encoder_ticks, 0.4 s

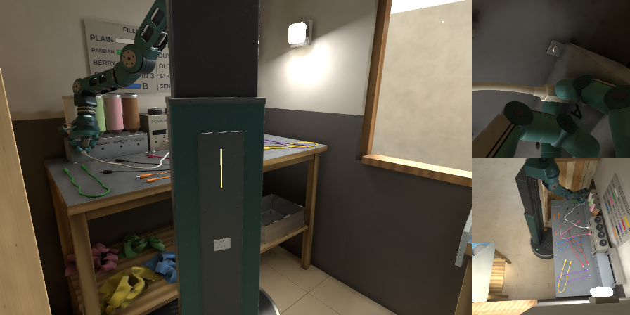R joints -53 34 42 14 -86 31, 384 412 52, 35 24 -90, 88 25 41, 21, tips 0 29 106, 12 7 150, -12 7 149. Torso joints 792. Base. Camera -790 168 298, 92 -31 -25, -32 -95 1
1447,2440,2528,2212,1069,2398,21,0,29,106,12,7,150,-12,7,149,792,0,0,2048

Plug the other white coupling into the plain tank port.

1444,2430,2540,2213,1062,2403,16,0,29,106,15,8,146,-15,9,146,792,0,0,2048
